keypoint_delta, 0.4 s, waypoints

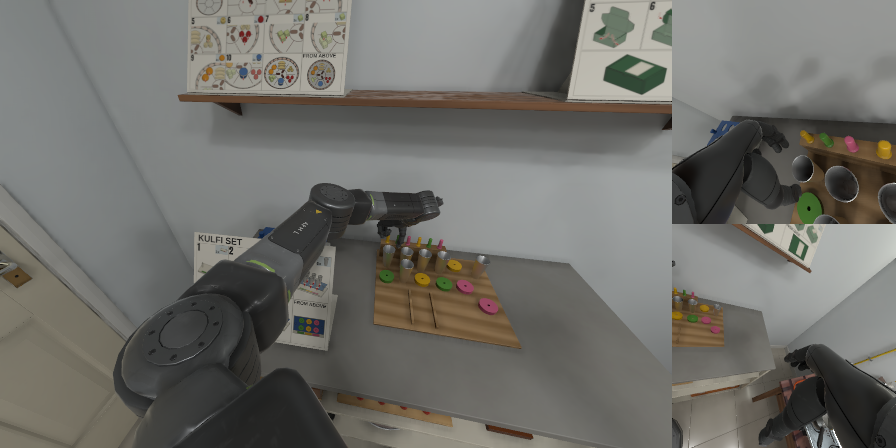R 426 79 -40, -1 100 0, 77 0 64, 96, tips 15 -12 123, 21 106 124, 4 106 125, -13 107 122, -28 104 102. L 200 520 633, 0 100 0, 57 0 -82, 56, tips 15 -11 124, 24 -82 126, 7 -83 126, -10 -40 66, -22 -39 60. Base. Head 50 35. Camera 666, 0 58 81, 100 0 0

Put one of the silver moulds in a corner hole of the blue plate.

R499500500501500500501500500 L501535502503501498498499506t500501500i500500500m500500500r500500500l500500500 B500500500
